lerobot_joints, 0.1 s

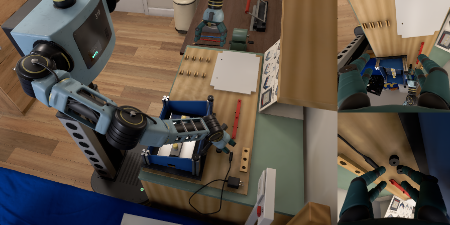R joints 71 16 -112 56 -80 35 67, 572 -52 857, 20 34 -92, -86 51 0, 32, tips 19 -24 131, 19 24 131, -19 25 131, -19 -25 131. L joints 69 75 -75 98 -76 80 12, 445 328 1060, -5 -35 -93, 99 -13 0, 100, tips 19 58 131, 19 -58 131, -19 -58 131, -19 58 131. Torso joints 835. Base. Camera 588 -615 1793, -23 56 -79, 96 27 -9
{"right_j1.pos": 71.1, "right_j2.pos": 15.8, "right_j3.pos": -112.4, "right_j4.pos": 56.0, "right_j5.pos": -80.3, "right_j6.pos": 35.4, "right_j7.pos": 67.1, "right_grip.pos": 29, "right_thumb_x.pos": 18.7, "right_thumb_y.pos": -24.2, "right_thumb_z.pos": 131.1, "right_index_x.pos": 18.6, "right_index_y.pos": 24.3, "right_index_z.pos": 131.2, "right_middle_x.pos": -18.6, "right_middle_y.pos": 24.6, "right_middle_z.pos": 131.3, "right_ring_x.pos": -18.6, "right_ring_y.pos": -24.6, "right_ring_z.pos": 131.2, "left_j1.pos": 68.9, "left_j2.pos": 75.5, "left_j3.pos": -75.1, "left_j4.pos": 98.5, "left_j5.pos": -75.7, "left_j6.pos": 80.1, "left_j7.pos": 12.3, "left_grip.pos": 89, "left_thumb_x.pos": 18.5, "left_thumb_y.pos": 58.2, "left_thumb_z.pos": 131.0, "left_index_x.pos": 18.6, "left_index_y.pos": -57.7, "left_index_z.pos": 131.4, "left_middle_x.pos": -18.6, "left_middle_y.pos": -57.8, "left_middle_z.pos": 131.3, "left_ring_x.pos": -18.6, "left_ring_y.pos": 57.9, "left_ring_z.pos": 130.9, "t1.pos": 835.4, "forward.pos": 0.0, "left.pos": 0.0, "turn_left.pos": 0.0}

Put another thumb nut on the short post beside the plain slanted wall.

{"right_j1.pos": 70.5, "right_j2.pos": 15.4, "right_j3.pos": -112.2, "right_j4.pos": 55.1, "right_j5.pos": -80.1, "right_j6.pos": 35.2, "right_j7.pos": 66.4, "right_grip.pos": 29, "right_thumb_x.pos": 18.7, "right_thumb_y.pos": -24.0, "right_thumb_z.pos": 131.0, "right_index_x.pos": 18.6, "right_index_y.pos": 24.6, "right_index_z.pos": 131.5, "right_middle_x.pos": -18.6, "right_middle_y.pos": 24.4, "right_middle_z.pos": 131.5, "right_ring_x.pos": -18.6, "right_ring_y.pos": -24.3, "right_ring_z.pos": 131.6, "left_j1.pos": 68.9, "left_j2.pos": 75.5, "left_j3.pos": -75.1, "left_j4.pos": 98.5, "left_j5.pos": -75.7, "left_j6.pos": 80.1, "left_j7.pos": 12.3, "left_grip.pos": 90, "left_thumb_x.pos": 18.5, "left_thumb_y.pos": 58.1, "left_thumb_z.pos": 131.5, "left_index_x.pos": 18.6, "left_index_y.pos": -58.5, "left_index_z.pos": 131.0, "left_middle_x.pos": -18.6, "left_middle_y.pos": -57.7, "left_middle_z.pos": 131.4, "left_ring_x.pos": -18.6, "left_ring_y.pos": 58.2, "left_ring_z.pos": 130.9, "t1.pos": 835.4, "forward.pos": 0.0, "left.pos": 0.1, "turn_left.pos": 0.0}
